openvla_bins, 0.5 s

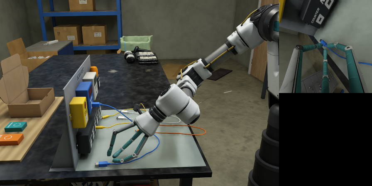R -89 221 842, -69 70 18, 72 62 33, 17, tips 0 -18 199, 12 7 199, -12 6 199. Camera 541, -2 -93 -36

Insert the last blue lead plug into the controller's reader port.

118 142 132 127 126 128 24 128 128 128 128 128 128 128 128 128
